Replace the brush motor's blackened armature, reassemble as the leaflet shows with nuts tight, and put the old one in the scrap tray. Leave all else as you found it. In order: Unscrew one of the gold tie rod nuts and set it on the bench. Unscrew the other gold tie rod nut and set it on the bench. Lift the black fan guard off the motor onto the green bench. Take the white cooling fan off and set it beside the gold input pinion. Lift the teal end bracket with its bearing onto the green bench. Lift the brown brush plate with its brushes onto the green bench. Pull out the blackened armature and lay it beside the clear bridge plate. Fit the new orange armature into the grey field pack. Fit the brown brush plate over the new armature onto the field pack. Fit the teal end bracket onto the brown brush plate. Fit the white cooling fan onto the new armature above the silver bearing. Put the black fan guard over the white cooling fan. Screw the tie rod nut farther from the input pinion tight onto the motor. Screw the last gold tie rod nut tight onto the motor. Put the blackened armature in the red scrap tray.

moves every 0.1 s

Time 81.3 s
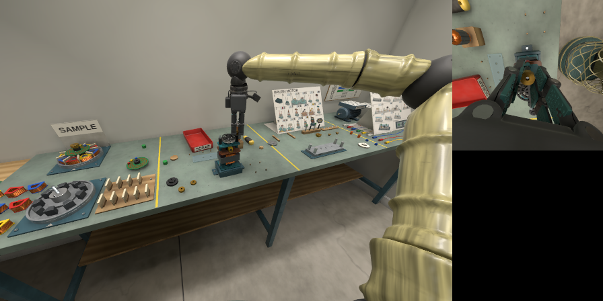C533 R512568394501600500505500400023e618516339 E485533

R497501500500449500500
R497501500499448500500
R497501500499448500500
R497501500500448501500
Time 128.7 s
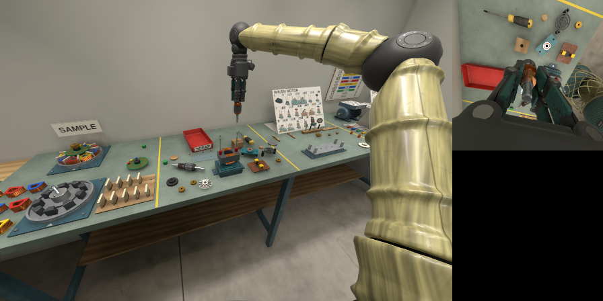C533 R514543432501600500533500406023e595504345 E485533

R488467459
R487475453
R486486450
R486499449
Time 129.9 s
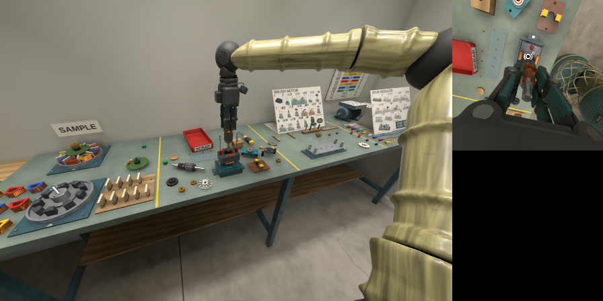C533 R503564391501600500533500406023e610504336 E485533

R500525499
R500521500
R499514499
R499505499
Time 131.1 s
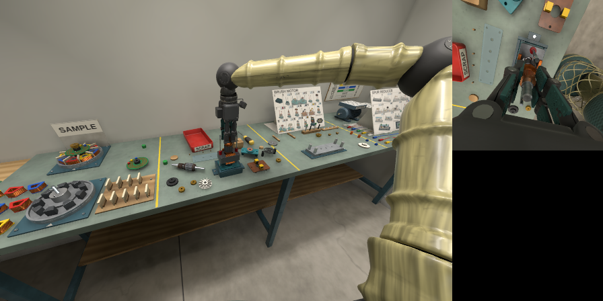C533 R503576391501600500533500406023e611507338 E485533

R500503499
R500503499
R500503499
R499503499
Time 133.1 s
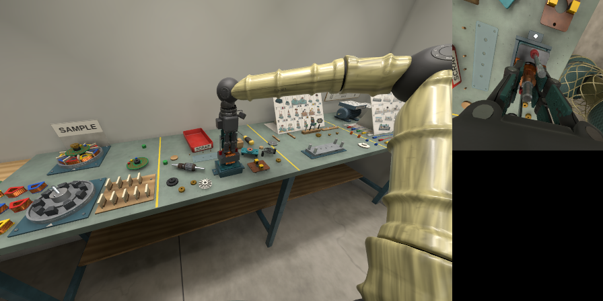C533 R503587391500600501533501406023e611511341 E485533

R500500500
hold
hold
R500498500
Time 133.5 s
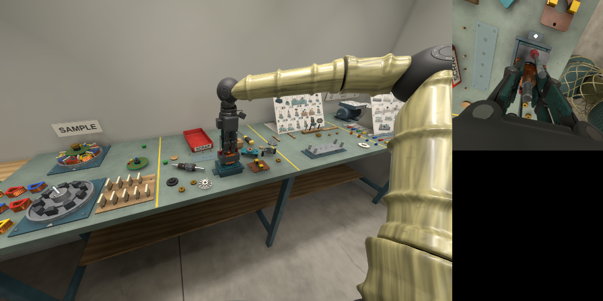C533 R503587391501600500533500406023e611511341 E485533

hold
hold
hold
R499500499500500500540
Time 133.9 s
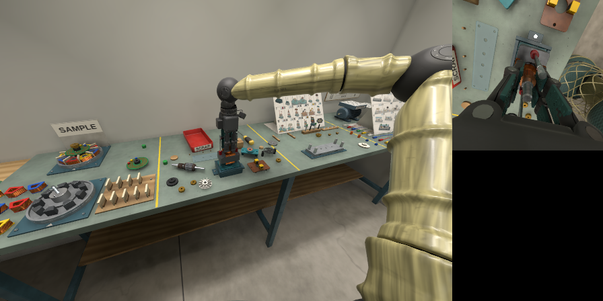C533 R503587391501600500533500406023e611511341 E485533

R499500499500500500540
R500501499500500500540
R500501500500500500539
hold
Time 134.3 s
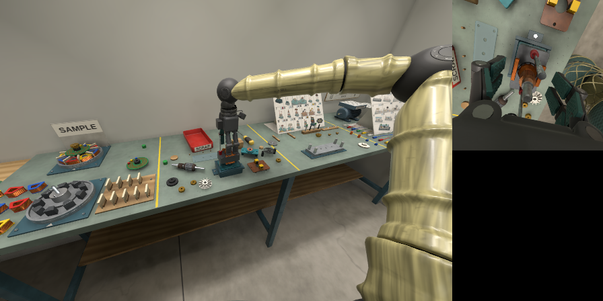C533 R503587391500600500533500406088e611511341 E485533

hold
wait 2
R500499499
R500492499
R499482500
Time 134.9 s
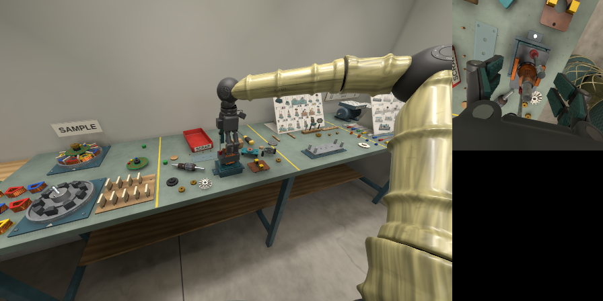C533 R503586391501600500533500406088e611511341 E485533

R499470500
R500462499
R503465499
R507477500
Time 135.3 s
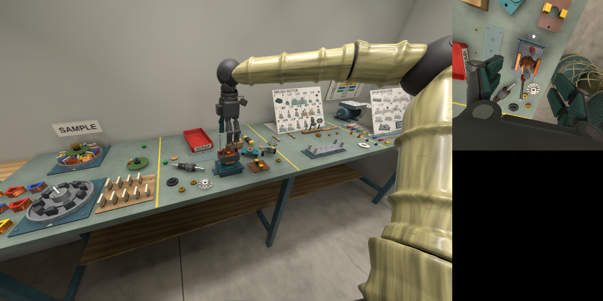C533 R503573391500600500533500406088e611506337 E485533

R517495502
R529511503
R538523504
R541530504
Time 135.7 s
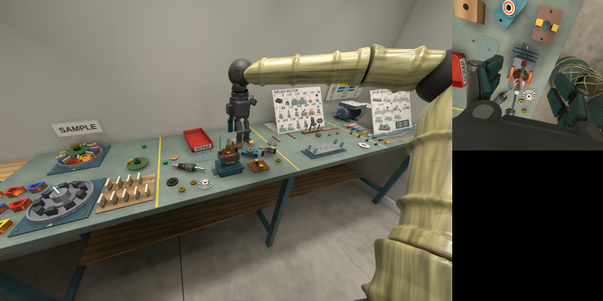C533 R515575392500600500533500406088e621511334 E485533

R539534503
R538536503
R535538503500500499500
R532540503
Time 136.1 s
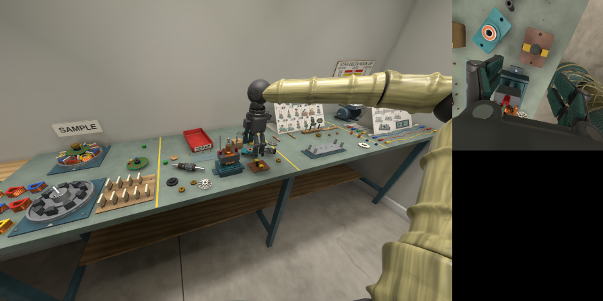C533 R532591394500600500533500406088e634522331 E485533

R523537502
R514531501
R506519500
hold
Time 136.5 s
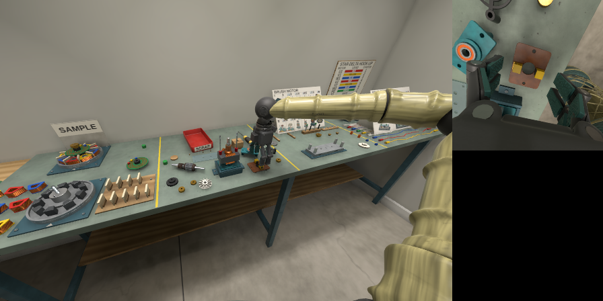C533 R540604394501600500533500406088e639529330 E485533

R500500499
hold
hold
R499503500
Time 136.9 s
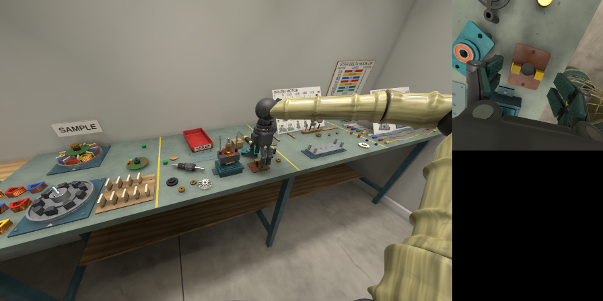C533 R540605394501600500533500406088e640529330 E485533

R499509500
R500516500
R500520500
R500518500
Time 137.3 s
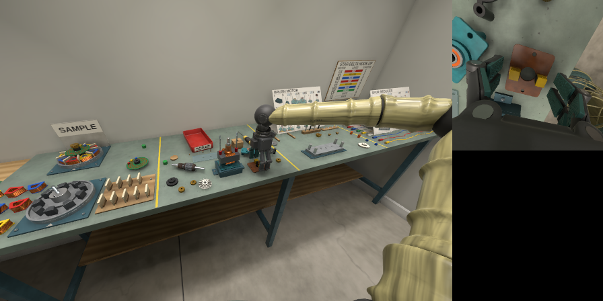C533 R540612394501600500533500406088e639531331 E485533

R499514500
R499509499
R500503499
hold
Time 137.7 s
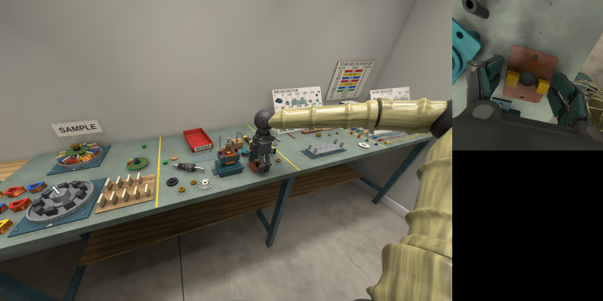C533 R540615394501600500533500406088e639532332 E485533

hold
R499499500500500500476
hold
hold
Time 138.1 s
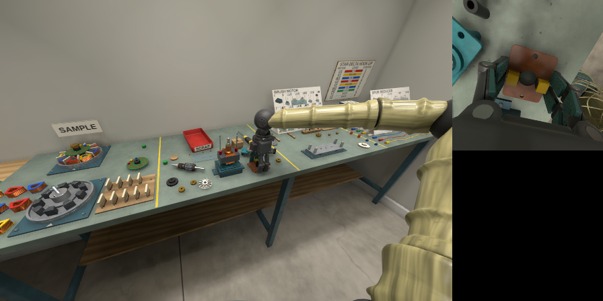C533 R540615394501600500533500406071e639532332 E485533

hold
hold
R500494499
R500485499500500500490
R499472500
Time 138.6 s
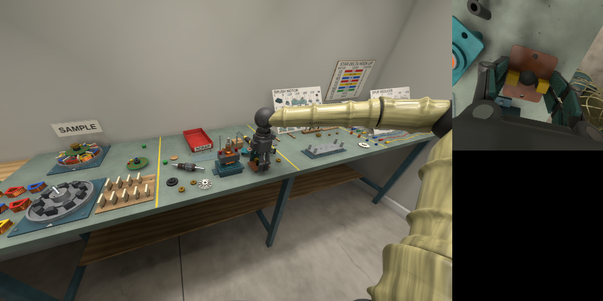C533 R540612394501600500533500406071e640531331 E485533

R497461500
R496454499
R494450499
R491449499
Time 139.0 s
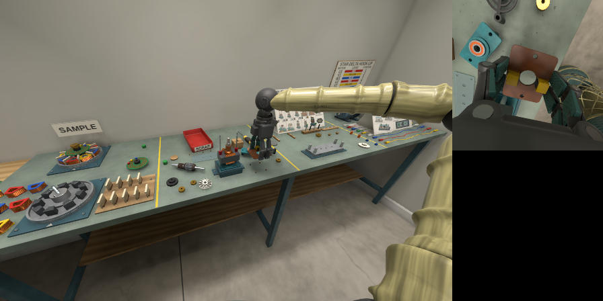C533 R538593394500600500533500406071e638525328 E485533

R487451499
R482452498
R479453497
R472457497e477479505
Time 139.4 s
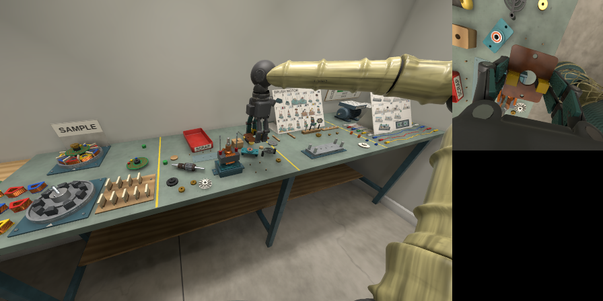C533 R531572393501600500533500406071e632515327 E485533

R466463497
R459473497
R454483496
R456498496
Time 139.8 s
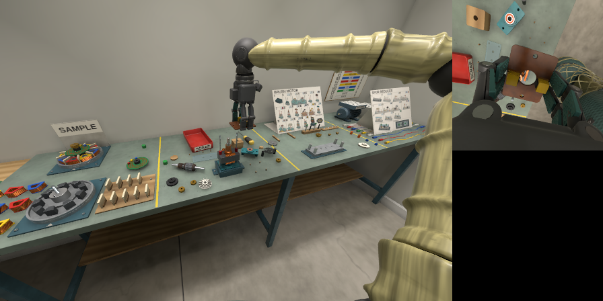C533 R514559392501600500533500406071e617505332 E485533

R462512497
R476519498
R489519499
R497513499
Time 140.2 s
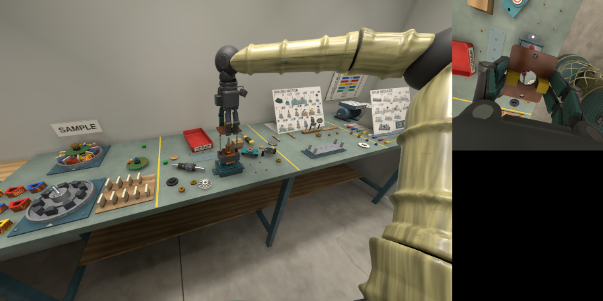C533 R503566391501600500533500406071e609504336 E485533

hold
hold
hold
hold
R497500499
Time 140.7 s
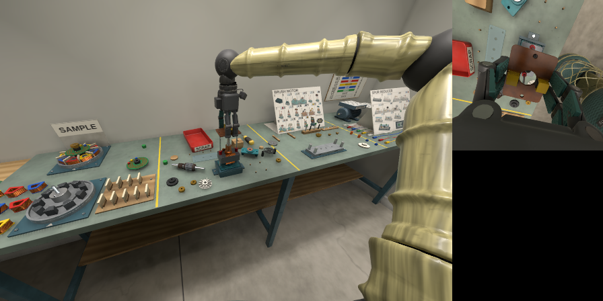C533 R503567391501600500533500406071e609504337 E485533

R495500498
R494500498
R494500498
R494500498
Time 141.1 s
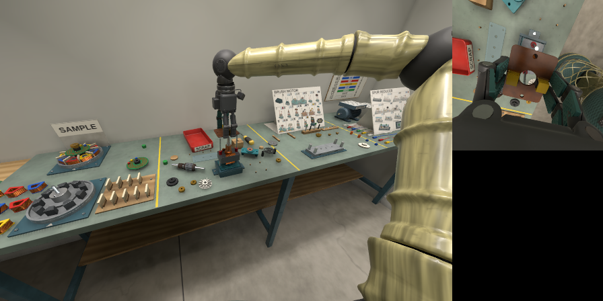C533 R500567390501600500533500406071e608503337 E485533

R494500498
R495500498
R495500498
R495500497
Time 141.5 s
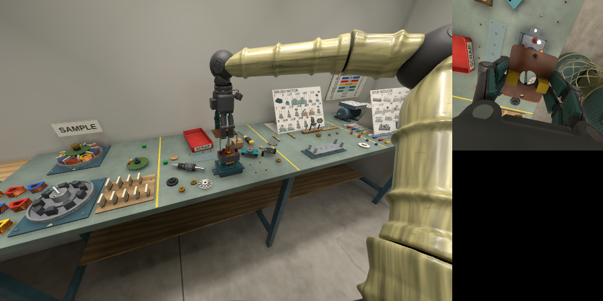C533 R498567390501600500533500406071e606503338 E485533

R494500497
R494500498
R494500498
R495500498
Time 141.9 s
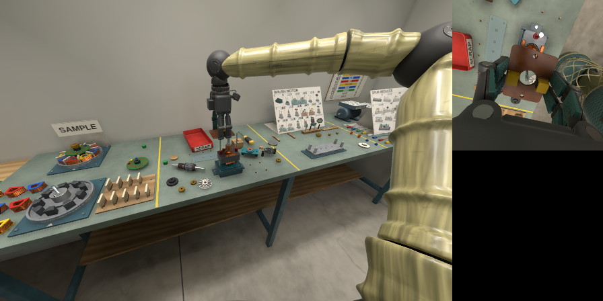C533 R496568389501600500533500406071e604502338 E485533

R495500498
R495501498
R497503499
R499505500
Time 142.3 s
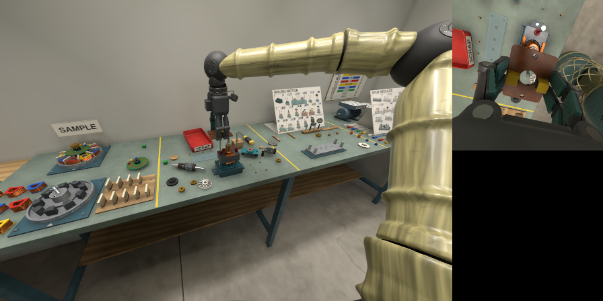C533 R494568388501600500533500406071e603502339 E485533

R500505500
R500505500
R500505499
R500506499
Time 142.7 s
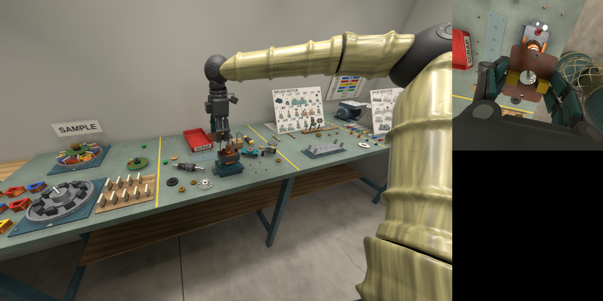C533 R494570388501600500533500406071e603503339 E485533

R499504500
R499502502
R499500503
R499500503
